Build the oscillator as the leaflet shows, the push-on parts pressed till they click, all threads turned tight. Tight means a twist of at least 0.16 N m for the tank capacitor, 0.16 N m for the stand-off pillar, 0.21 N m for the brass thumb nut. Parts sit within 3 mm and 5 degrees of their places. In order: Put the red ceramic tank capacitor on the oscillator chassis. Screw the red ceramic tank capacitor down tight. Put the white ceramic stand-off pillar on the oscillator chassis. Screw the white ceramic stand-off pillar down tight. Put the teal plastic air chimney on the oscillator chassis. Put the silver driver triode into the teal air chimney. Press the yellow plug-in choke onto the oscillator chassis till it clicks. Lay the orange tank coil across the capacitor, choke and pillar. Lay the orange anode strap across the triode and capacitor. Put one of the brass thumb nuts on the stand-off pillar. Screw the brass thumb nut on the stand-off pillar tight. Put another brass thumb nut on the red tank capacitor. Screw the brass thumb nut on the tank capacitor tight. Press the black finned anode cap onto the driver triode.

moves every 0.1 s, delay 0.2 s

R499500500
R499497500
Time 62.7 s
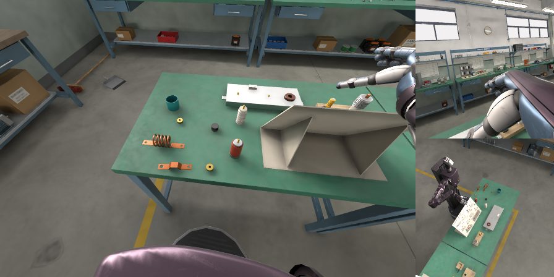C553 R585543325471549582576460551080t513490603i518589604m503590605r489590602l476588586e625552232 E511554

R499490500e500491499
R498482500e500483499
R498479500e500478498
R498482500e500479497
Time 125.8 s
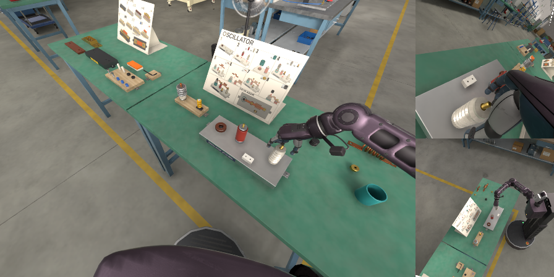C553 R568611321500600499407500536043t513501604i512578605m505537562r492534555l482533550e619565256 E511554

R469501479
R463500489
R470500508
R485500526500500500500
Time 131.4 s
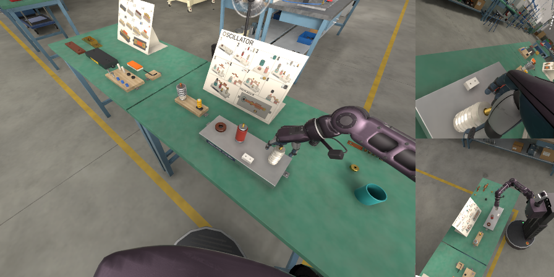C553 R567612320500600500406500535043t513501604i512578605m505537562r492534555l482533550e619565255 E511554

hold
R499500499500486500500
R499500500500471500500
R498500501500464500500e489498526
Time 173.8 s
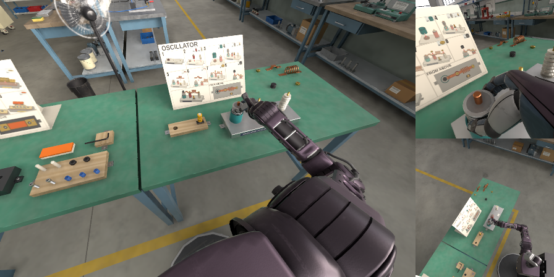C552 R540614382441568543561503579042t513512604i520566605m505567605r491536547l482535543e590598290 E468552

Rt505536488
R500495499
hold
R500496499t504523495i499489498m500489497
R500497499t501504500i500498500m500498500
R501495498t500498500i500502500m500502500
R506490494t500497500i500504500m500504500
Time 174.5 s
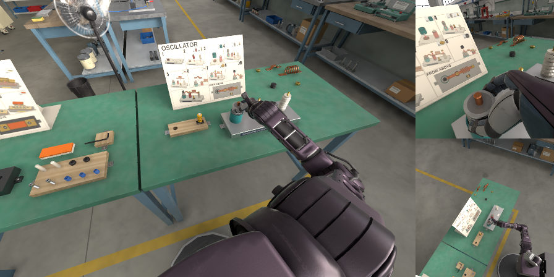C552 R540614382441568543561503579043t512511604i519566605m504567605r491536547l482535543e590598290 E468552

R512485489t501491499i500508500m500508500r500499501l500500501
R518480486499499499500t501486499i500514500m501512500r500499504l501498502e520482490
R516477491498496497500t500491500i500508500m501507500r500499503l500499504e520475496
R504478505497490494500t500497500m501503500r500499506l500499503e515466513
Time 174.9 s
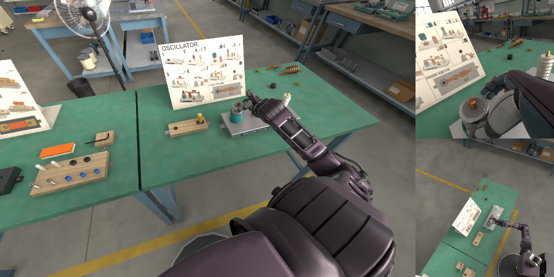C552 R544609380441568544561503579056t512504604i519573605m504573605r491535548l482535543e593596289 E468552

R491481517495485492500t500502500r500499504
R482485520494484491500r500499504l500500501
R477488517495484490500t500501500r500500502l500500501
R475490514496483489500l500500501
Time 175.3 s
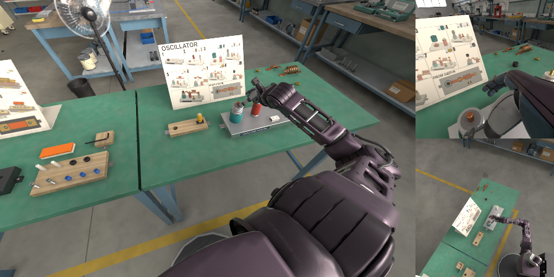C552 R544601382441575531549502587067t512499604i519579605m505579605r492534554l482533547e599583293 E468552

R474492512497483489500l500500501
R472495510497484490500l501500501
R469497508498483489500l501500501
R467498506499483489500l500500501
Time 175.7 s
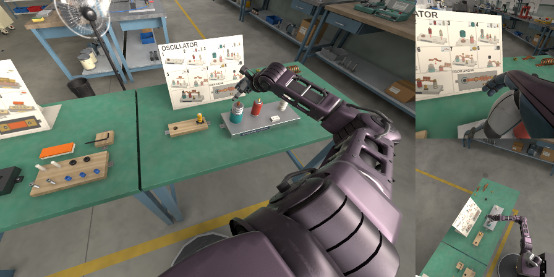C552 R534598388448584513528502596066t512500604i519579605m505579605r492534555l482533548e595570306 E468552

R467498504499483489500l500500501
R468500502500484489500l500500501
R468502500501484489500
R469503499501484489500e478497515
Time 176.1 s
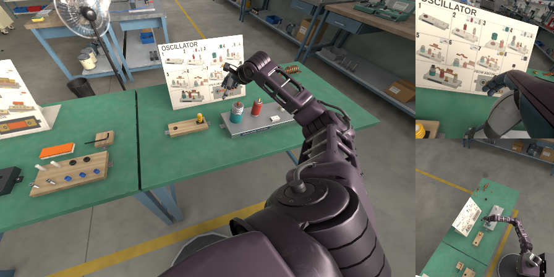C552 R522597389460592500504502600066t512500604i519579605m505579605r492534555l482533549e583576315 E468552

R469504497502483490500e482490514
R470506495503483490500e483492512
R472508492503484490500e483499509
R474511490504484490500e484503507
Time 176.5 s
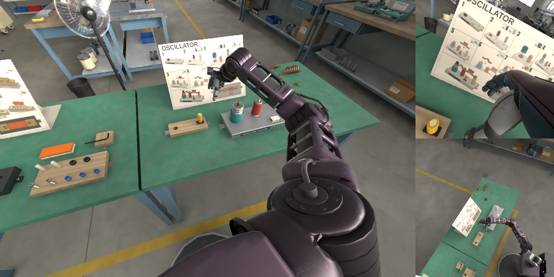C552 R510600389476597495480501598066t512500604i519579605m505579605r492534555l482533550e573575322 E468552

R477512487504484490500
R480514484505485491500
R486514483504486492500
R491513485504489494500
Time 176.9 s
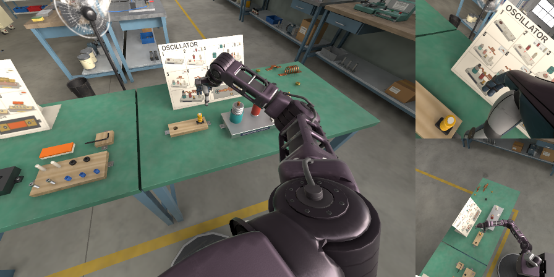C552 R500604385491600496458500591066t512500604i519579605m505579605r492534555l482533550e566576325 E468552

R495509488503492496500
hold
R499501497500499499500
hold
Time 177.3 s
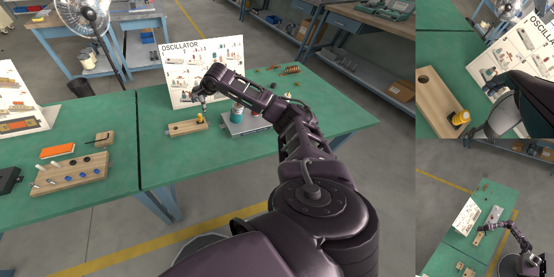C552 R497609380500600501446499584066t512500604i519579605m505579605r492534555l482533550e566578324 E468552

R500499499
R500499499t500505500i500497500m500496500
R500505499t500513500i500488500m500488500
R500513500500501500500m500488500
R500519500t500504500i500499500m500499500
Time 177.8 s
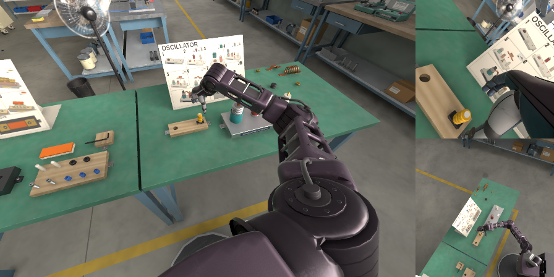C552 R497609380500600500445500584065t513500604i519578605m505578605r492534555l482533550e566578324 E468552

R500522499500501500500t501514499i500495500m500494499r500500498l500500499
R500523499t500501500i500499500m500498500r500499500l501500500
R499520499t501513498i500491499m500491498r500500499l500500499
R499516499t500496501i500499500m500500501r500500501l500500501
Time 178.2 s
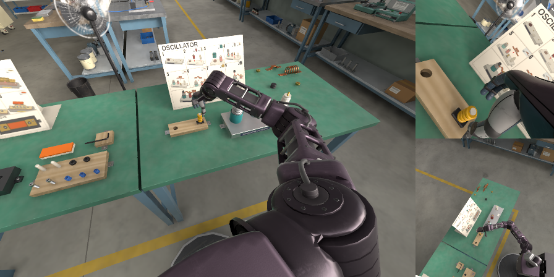C552 R497617380500600500446500584044t513512604i519570606m505569605r492534555l482533549e566581323 E468552

R500512499m500501501
R500507499m500503501
Rt500497500
hold
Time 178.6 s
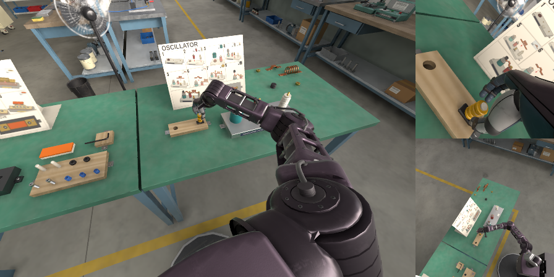C552 R497624380500600500447500585036t513516605i519565605m505565605r492534555l482533550e565583322 E468552

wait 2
R499499498t500506500i500495500m500495500
hold
Ri500495500m500495500
Rt500505500i500494500m500495500
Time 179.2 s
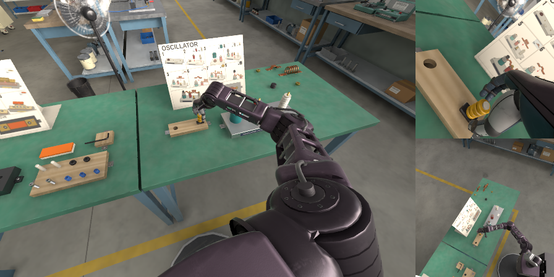C552 R497625380500600500447500585038t513514605i519565606m505565605r492534555l482533550e565584322 E468552

Rt500505500i500494500m500495500
Rt500505500i500494500m500495500
Rt500505500i500494500m500495500
Rt500505500i500494500m500495500
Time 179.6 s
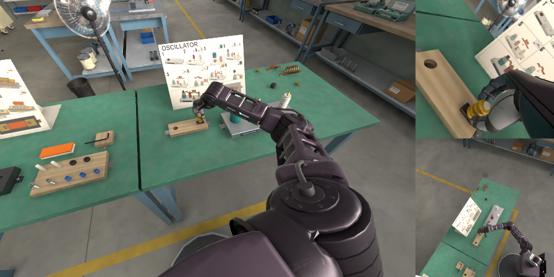C552 R497625380500600500447500585024t513521605i519557606m505558605r492534555l482533550e565584322 E468552

Rt500500499i500499500m500495500
Rt500503499i500497499m500499499
Rt500510497i500494498m500497498r500500499l500500499
Rt501517495i499492497m500495497r500500497l501500498
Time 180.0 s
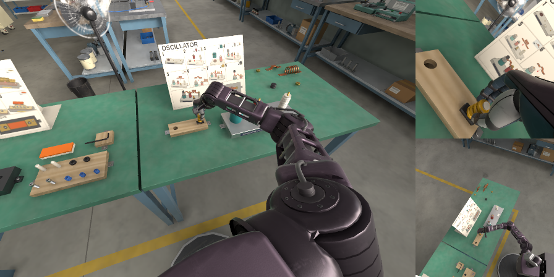C552 R497625380500600500447500585017t513523605i520553606m505553606r492534555l482533550e565584322 E468552

Rt502519494i499491497m500493497
R499498499i498491497l501500498
R499490499m500492497r500500498l500500498
R500481498499501501500r500500498
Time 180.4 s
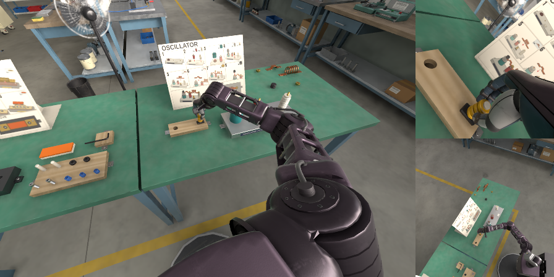C552 R497625380500600500447500585015t512525604i520552605m505553605r492534553l482533548e565584322 E468552

R501474497498504504500i498490497r500500498l500500498
R502471495496507507500t503518494r500500498
R504469492494509510500t503519494r500500498l500501498
R505468490494511512500r500500498
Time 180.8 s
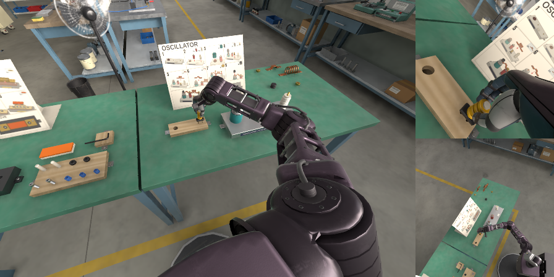C552 R497618379498600499448500586015t512525604i520552605m506552605r492533551l482533546e566582322 E468552

R506469489494512514500
R505469487494512514500i498489496m499491496r500501499l500501498
R506470485495512514500
R506470484496513515500e523487491
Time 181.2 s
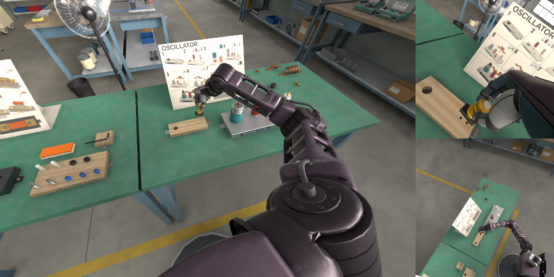C552 R499606376480598492462500593014t513525604i520552606m506552605r492533549l482534544e572578321 E468552

R507471483496513516500r500501499
R507471482496512515500
R507472480497512515500
R507474479498512515500
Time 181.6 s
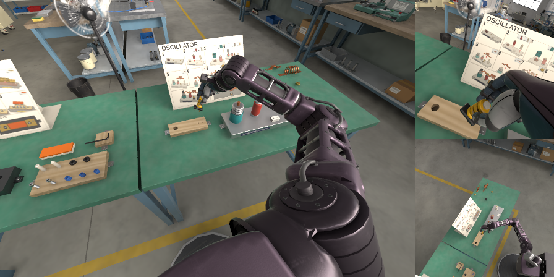C552 R501593370458591492480500598014t513525604i520552606m505552605r492534548l482535543e580574318 E468552

R507476478499512515500m500492497r499501499
R507479478500511514500
R506483481500509512500
R504489484500506509500
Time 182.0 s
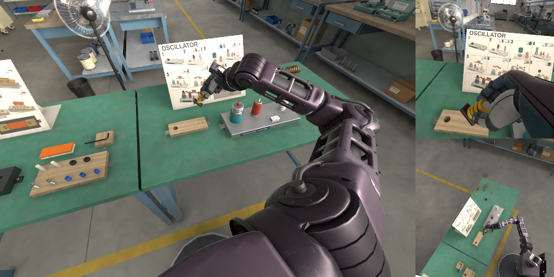C552 R503582362439579498497500600014t513525604i520552606m505552605r492535547l482535543e590567312 E468552

R502495491500503505500
R500498496
hold
hold
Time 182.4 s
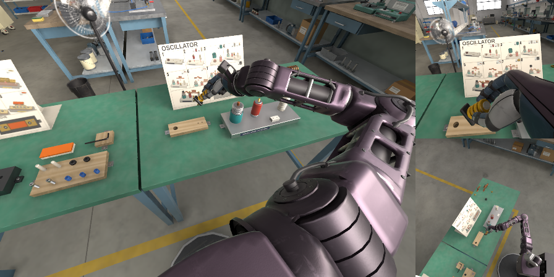C552 R505577356429571505507500600014t513525604i520552606m505552605r491536547l482535543e597558307 E468552

hold
Re499507500
Re496516501
Re494527501
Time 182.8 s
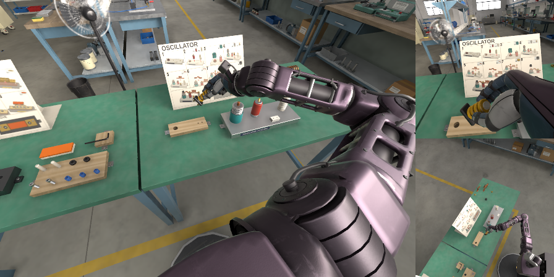C552 R505577356429570505507500600014t513525604i520552606m505552605r491536547l482535543e597557306 E468552

Re491535501
Re486540501
Re482541501
Re479541501
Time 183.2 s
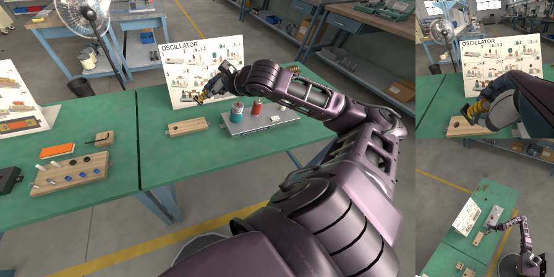C552 R505577356429570505507500600014t513525604i520552606m505552605r491536547l482535543e595568307 E468552

Re484528501
hold
hold
hold
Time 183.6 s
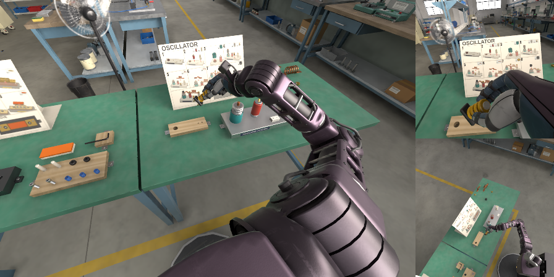C552 R505577356429570505507500600014t513525604i520552606m505552605r491536547l482535543e588583307 E468552

R509501503500498497500e512488495
R520502507500496495500e524474489
R531502510500494492500e529467485
R538502512500492490500e522478485
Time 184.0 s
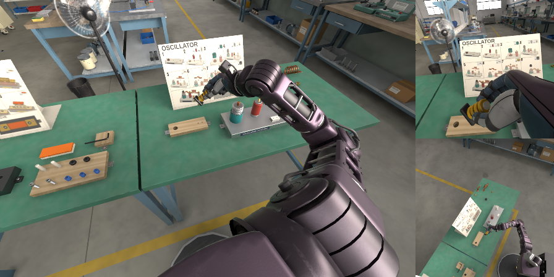C552 R507577356430572504506500600014t513525604i520552606m505552605r491536547l482535543e589582307 E468552

R543503514500491488500
R547505515500490488500e509498488
R548506516501490487500e510494489
R548507516502490487500e510488491
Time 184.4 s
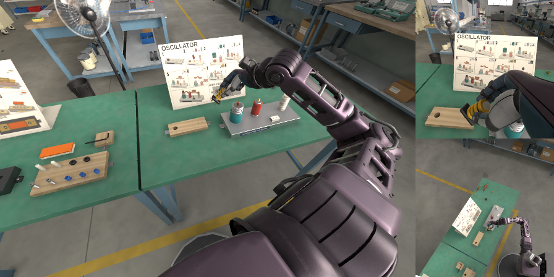C552 R522579362440580497495500600014t513525604i520552606m505552605r491536547l482535543e598573301 E468552

R547508515502490487500e507490494
R547509515502490487500e506489495
R547512515503490487500e504492497
R546515514504490487500e502495499
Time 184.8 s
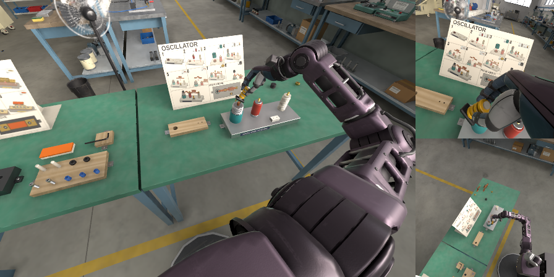C552 R543582368456589491481500598014t513525604i520552606m505552605r491536547l482535543e601570297 E468552

R545518514504490487500
R543522513504490487500
R540527513505490487500
R538531512506490487500
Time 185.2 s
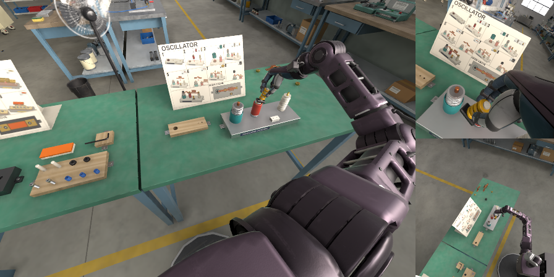C552 R563589374473596491467500594014t513525604i520552606m505552605r491536547l482535543e602568297 E468552

R532534509506491488500
R525534507505491489500
R518531505504493491500
R511524503504495494500
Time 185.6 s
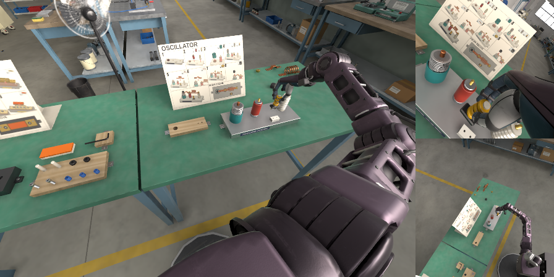C552 R579601380490599495454500589014t513525604i520552606m505552605r491536547l482535543e602569297 E468552

R505514500502497496500
R501505499
hold
hold
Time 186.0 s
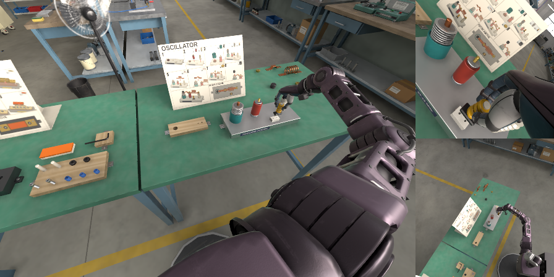C552 R585612382500600500447500585014t513525604i520552606m505552605r491536547l482535543e601571297 E468552

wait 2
R498500500
R498502500501500501500
R499503500501500502500
R499503499
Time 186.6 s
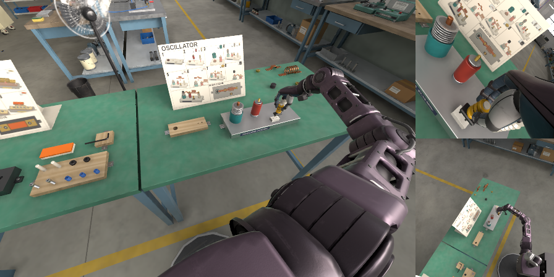C552 R585612382500600500447501585014t513525604i520552606m505552605r491536547l482535543e601571297 E468552

R499503500500500501500
R499504500500500501500
R499504500501500501500
R499504499
